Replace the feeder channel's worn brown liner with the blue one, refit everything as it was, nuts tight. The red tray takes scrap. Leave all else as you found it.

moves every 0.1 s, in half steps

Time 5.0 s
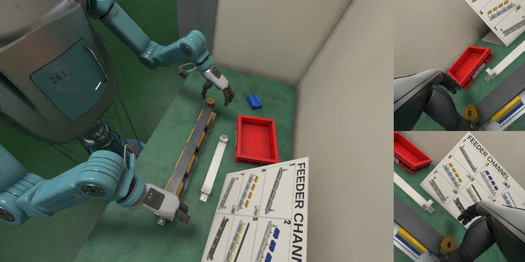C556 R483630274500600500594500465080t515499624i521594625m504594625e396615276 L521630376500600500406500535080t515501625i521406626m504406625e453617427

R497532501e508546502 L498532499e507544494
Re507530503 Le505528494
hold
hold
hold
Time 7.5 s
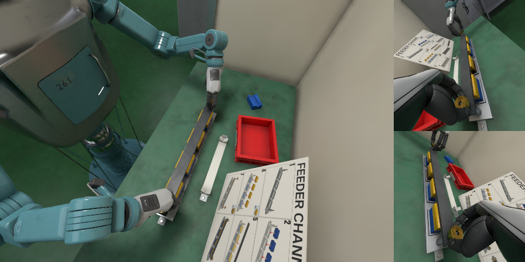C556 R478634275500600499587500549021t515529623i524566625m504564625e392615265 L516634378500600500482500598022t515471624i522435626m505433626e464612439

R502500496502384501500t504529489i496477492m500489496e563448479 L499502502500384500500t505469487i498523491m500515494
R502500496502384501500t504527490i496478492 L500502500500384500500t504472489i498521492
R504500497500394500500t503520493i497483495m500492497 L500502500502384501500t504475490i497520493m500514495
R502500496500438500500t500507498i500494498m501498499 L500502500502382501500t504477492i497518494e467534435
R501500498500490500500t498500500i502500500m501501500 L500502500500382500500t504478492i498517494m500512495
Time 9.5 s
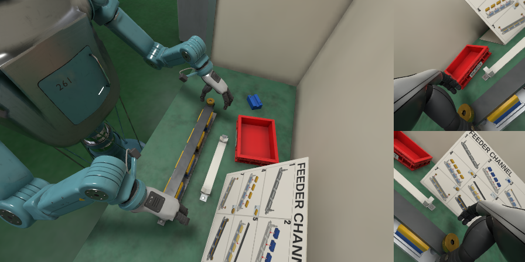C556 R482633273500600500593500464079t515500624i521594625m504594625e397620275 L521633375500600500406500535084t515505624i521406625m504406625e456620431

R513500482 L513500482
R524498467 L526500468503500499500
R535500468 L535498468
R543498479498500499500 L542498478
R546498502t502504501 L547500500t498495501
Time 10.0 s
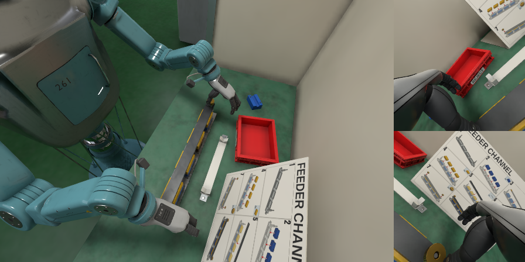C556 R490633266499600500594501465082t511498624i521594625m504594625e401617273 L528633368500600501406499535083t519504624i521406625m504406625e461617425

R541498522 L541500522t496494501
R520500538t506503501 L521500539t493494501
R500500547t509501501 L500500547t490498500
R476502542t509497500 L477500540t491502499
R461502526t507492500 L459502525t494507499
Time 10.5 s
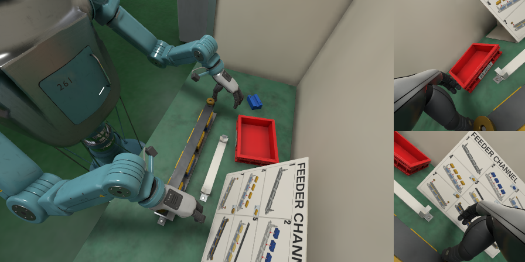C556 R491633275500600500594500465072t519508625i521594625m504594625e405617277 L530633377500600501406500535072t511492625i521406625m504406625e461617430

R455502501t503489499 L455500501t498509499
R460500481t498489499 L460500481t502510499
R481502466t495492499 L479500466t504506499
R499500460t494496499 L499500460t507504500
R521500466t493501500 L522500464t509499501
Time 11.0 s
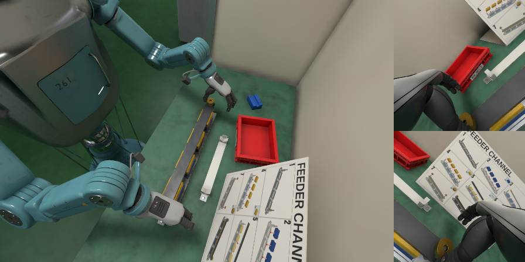C556 R486633269500600500594500465089t520491623i521594625m504594625e399619274 L524633371500600501407500536088t511508623i521406625m504406625e459619428

R538500476t493505501 L538498476t508496501
R546500497t496508501 L545500499t503492501
R541500522t501510501 L540500519t499492501
R521498539t505510502 L522500537t495493501
R500500547t510507502 L501500545t490495501
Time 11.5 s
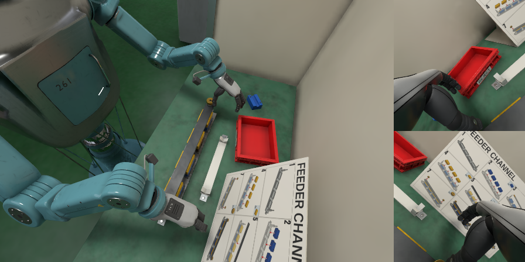C556 R494632270500600499594500465074t504505624i521594625m504594625e406615275 L532632372500600500406500535074t524495625i521406625m504406625e463616426

R479502543t514502502 L478502541t488500500
R461504530t514494501 L462504528t489507499
R453504506t509488500 L454502504t493513499
R458502482t502486499 L458500482t499514499
R479502466t497488498 L477500465t503511499
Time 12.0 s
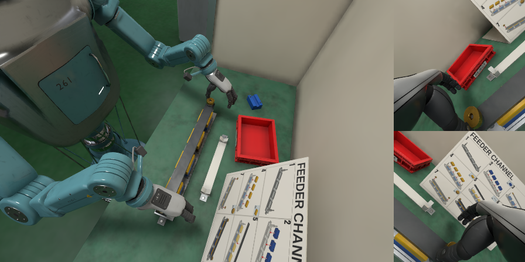C556 R485633273500600500594500465079t525500625i521594625m504594625e400619276 L524633375500600501406500535081t506502624i521406625m504406625e458619431

R500500458t493491498 L497500459t507506499
R522500464t491497499 L522500464t509501500
R536498475t490503500 L538498476t509496501
R546498496t492508501 L546498497t505493501
R543500521t498510501 L540500519t499492501
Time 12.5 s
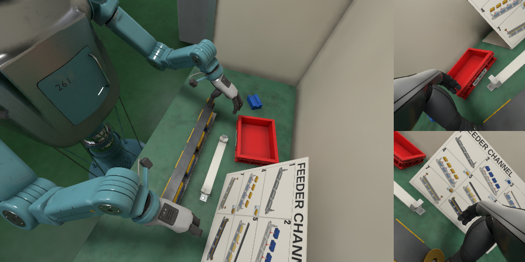C556 R492633267499600500594501465085t508495623i521594625m504594625e403616274 L530632369500600501406500535085t523505623i521406625m504406625e462616424

R522498537t503508502 L521500539t496493501
R500498547t509505502 L500500547t491494501
R479500543t513501502 L478504541t488500500
R462504533t515493501 L462504528t487507499
R454506509t511487500 L453504506t490514499
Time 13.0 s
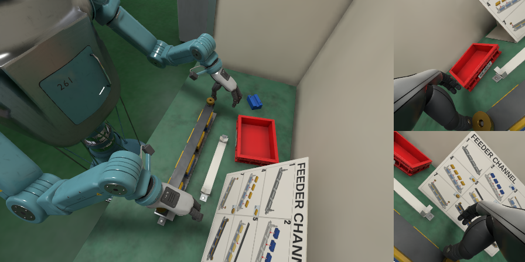C556 R490632275500600500594500465068t520511625i521594625m504594625e404618277 L528632377500600501406500535069t510490624i521406625m504406625e461617430

R457504484t504482499 L457502484t497517499
R477502465t498485498 L476500466t502514499
R500500458t494490498 L499500460t506508499
R521500466t492496499 L521500466t507502500
R535498477t491503500 L535500477t508497501
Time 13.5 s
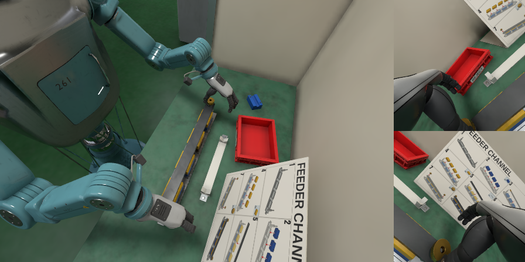C556 R487632268499600500594501465092t518487622i521594625m504594625e400618274 L526632369500600501407500536090t515511622i521406625m504406625e460618426

R545498495t493508501 L546500497t504493502
R544500519t499510501 L542500518t499491502
R524500538t504509502 L524500538t495490501
R502498547t509506502 L504500548t490490501
R480500546t514502502 L480504546t485495500e486510544
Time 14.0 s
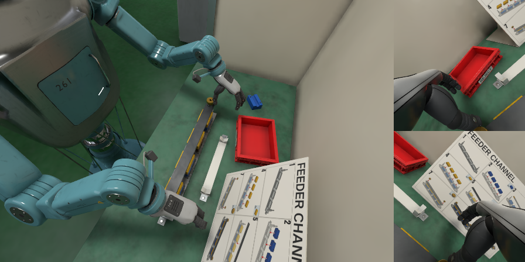C556 R493632272500600499594500466069t505510624i521594625m504594625e406616276 L532631374500600500406500534070t523491625i521406625m504406625e463616427

R463504536t517494501 L462506533t485504499
R454506509t513487500 L454506509t488512499
R457504484t505483499 L455502483t496516499
R479502466t500489499 L477502465t501513499
R501500461t497494499 L500502458t506509500
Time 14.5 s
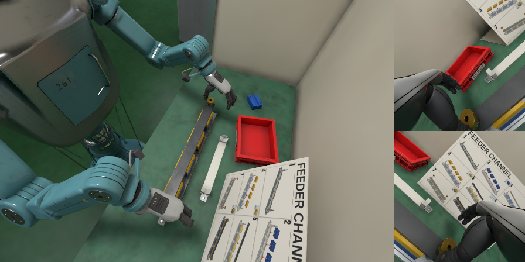C556 R485632271500600500594500465086t523493623i521595625m504594625e399619275 L524632373500600501406500535085t507506623i521406625m504406625e459618430

R522500468t495499500 L523500466t507502500
R539500479t494504500 L538500480t506497501
R547500500t497507501 L544502501t502493501
R540500523t502507501 L539502521t498493501
R519500540t505505501 L520502538t494494501
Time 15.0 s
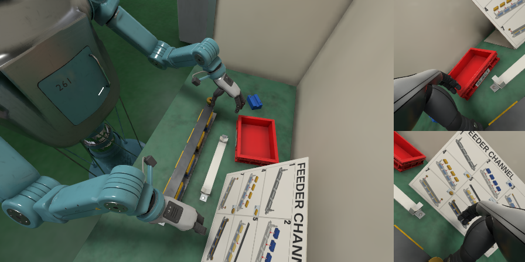C556 R494632268500600500594500465078t510501624i521595625m504594625e405615275 L532632370500600501406500535079t522500624i521406625m504406625e463615425

R498500546t508502501 L500502547t491496500
R477502540t507496500 L477502540t492502500
R459502525t504493500 L458504524t495506499
R447502504t500493499 L447502504t499507499
R447502490t497495499 L447500490t502505499
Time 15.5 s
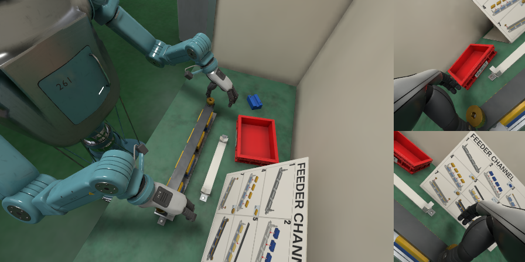C556 R485632274500600499593500464080t519499624i521595625m504594625e401619277 L524632377500600501406500535080t510501624i521406625m504406625e459618432

R467502491t496497500 L465500490t504503500
Rt497500500 Lt504500500
R499500502t498502500 Lt503499501
hold
R497500501t499503500i500496500m500497500 L496500500t501495500i500503500m500503500
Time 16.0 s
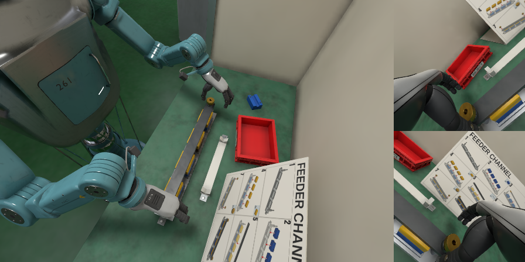C556 R482632274500600500594500465080t516499624i521594625m504594625e397620276 L521632376500600501406500535080t515501624i521406625m504406625e457620432

R484500506t499508500i500491500m500491500 L481500507t500490500i500509500m500508500
R471498510500506500500t499513500i500487500m500488500 L470500512497508501500t500489500i500512500m500512500
R476498509500544500500t500513500i500487500m500488500 L475500510497544501500t500488500i500512500m500512500
R489500504500578500500t500512500i500488500m500488500 L491500505500578500500t500489500i500512500m500512500
R500500504500560500500t500511500i500488500m500488500 L501502503500560500500t500490500i500512500m500512500
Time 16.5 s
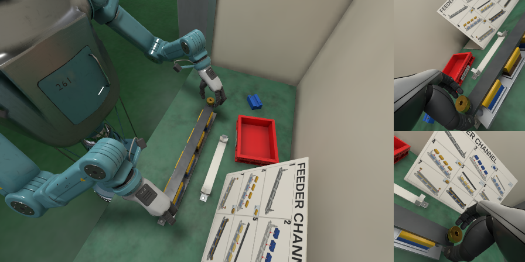C556 R478632275500600500576500435046t515515624i521576625m504577625e398623281 L516632377500600500424500565047t515485624i521423625m504423625e456619439

R502500501500524500500t500510500i500488500m500488500 Lt500491500i500512500m500512500
Rt500509500i500488500m500488500 Lt500491500i500512500m500512500
R500500500500494500500t500509500i500495500m500495500 L500498500500494500500t500490500i500505500m500505500
R501500503500468500500t500508500i500501500m500495500e483496474 L502500501500470500500t500491500i500501500m500505500
R499500502500440500500t501504499i500495498m500499499 L499500502500442500500t500496499i499505499m500502499
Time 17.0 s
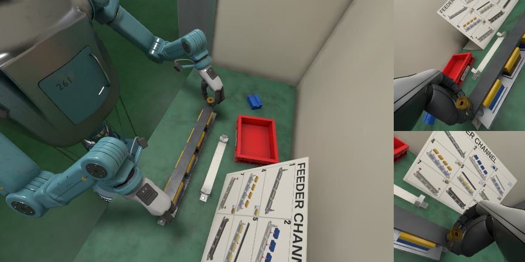C556 R478632275500600500582500443026t515526625i521568626m504566626e398623280 L517632377500600500418500557026t515474625i522432626m504434626e456619440

R500500500500416500500t502512496i499487496m500495497 L500500500500416500500t501488496i499513496m500505498
R500500500500408500500t502519493i499482494m500492496 L500502500500406500500t502479492i499519493m500508496
R500498500500424500500t502522493i499482495 L500498500500424500500t502478493i499518494
R500494500503448499500i499483495 L499494502502448501500t502476492i499519494m500510497
R500486500503466499500t502522493i499481494m501492498 L499488502502466501500
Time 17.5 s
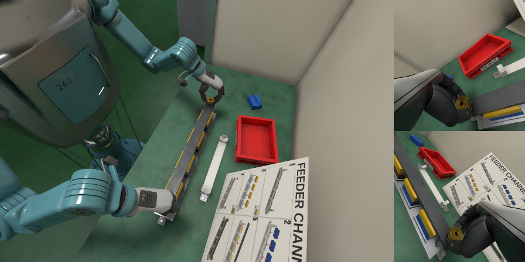C556 R478631275500600500600500504023t515526624i521566625m504564624e392618269 L517631377500600499400500496024t516474624i521435625m504436625e454622426

R500480500501478498500t503523493 L497482501500478500500t501476492
R500484500500490500500t503520494i499484495m501493498 L498484499500490500500
R496492500t502516495i499487496m500495498 L499490502
R477498493500506500500t502519495i499486496 L494490513500506500500
R452500484500516500500t502522494i499484495m500494498 L485490526500514500500
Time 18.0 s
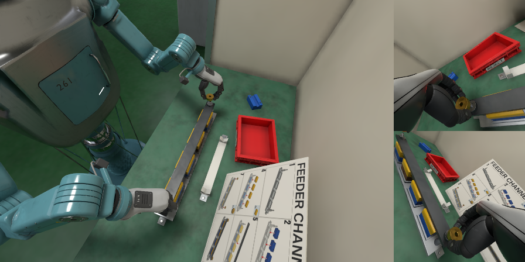C556 R475629274500600500600500508024t515526624i521565625m504564625e391617266 L516628379500600499400500492023t514474624i521436625m504436625e455622424

R429500477500522500500t502524492i499482494m500493497 L474510545500524500500
R415504473500526500500 L465536559500528500500
R414520472500530500500 L463550564500530500500
R420538473499530502500 L463552564500530500500
R442562481499528502500 L464554562500528500500
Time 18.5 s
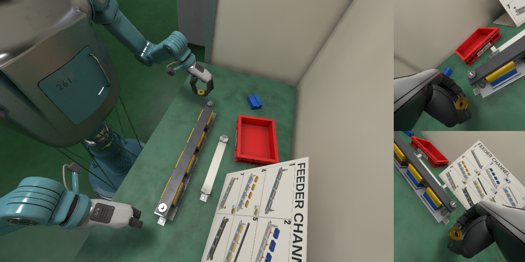C556 R454634267500600500599500483023t515526624i521565625m503563625e369620266 L506638394500600499402500518023t514474624i521436625m504436625e443626445

R465580490501528503500 L468558558500528500500
R485584495502526501500 L478564541500526500500
R495574497500522500500 L488564521500522500500
R500550500498514499500 L494546508500512500500
R500526500 L498524504
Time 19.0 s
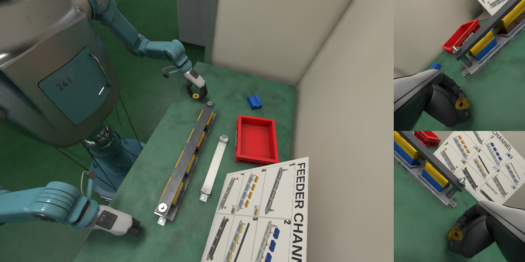C556 R451652266500600500594500465023t515526624i521565625m503563625e359626275 L502652402500600499406500535023t514474624i521436625m504436625e429625459

R500514500 L500512500
R500510500t501518495i499486496m501495499 L500510500t503481495i499513496m501507498
Rt500506499i500495499m500498500 Lt501493499i500504499m500502499
Rt500499500i500501500m500501500 L500500500t500501500i500499500m500499500
Rt500499500i500501500 Lt500501500i500499500m500499500
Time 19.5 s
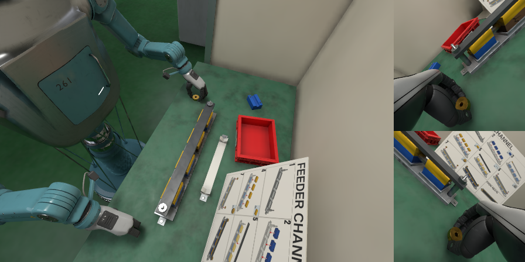C556 R451654266500600500594500465026t515524624i521566626m503564625e359626276 L502654402500600499406500535027t514476624i522435626m504435626e429625459

Rt500499500i500502500m500502500 Lt500501500i500498500m500498500
Rt500498500i500502500m500502500 Lt500502500i500498500m500498500
Rt500495500i500507500m500507500 Lt500505500i500493500m500493500
Rt501489500i500511500m500512500 Lt501510500i500489500m500489500
Rt501492500m500511500 Lt501508500i500489500m500489500
Rt500496500m501507500 Lt501504500
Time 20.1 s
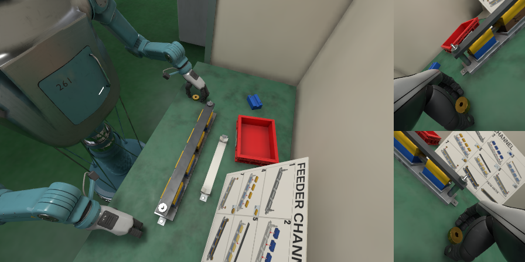C556 R451654266500600500594500465048t515515624i521578626m503577625e359626276 L502654402500600499406500535048t515486624i522423626m504422626e429625459

hold
R500496500 L500496500
R500480500 L500478500
R500460500500498500500t500504500i500496499m500497500 L502456501500504500500t500495500i499503500m501503500
R502440501499486502500t500506500i500494499m500495500 L504438495502516501500t500493500i499505500m501506500
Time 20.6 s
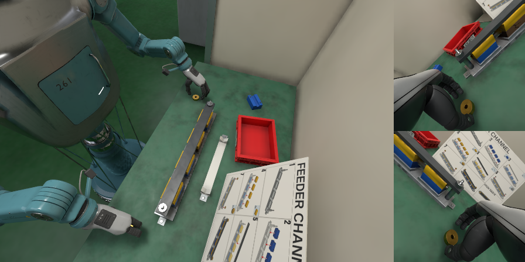C556 R451648266500600500594500467045t515516624i521577625m504577625e360626275 L502647402500600500407500537046t515483624i521422626m504422626e431624460

R505428503499472502500 L506428487502528501500i500506500
R520424505500464500500t500501500i500499500m499500500 L515428474500536500500t500497500i500502500m500501500
R534430512502460501500t500505500i500497500m500499500e558474461 L523436460500540500500t501493499i500505499m500502499
R553446519502460501500t500499500i500501500 L530450446500540500500t500498500i500503500
R568464524502462501500t500505500i500497500m500497500 L535464437499538502500t500494499i500506499m500504499
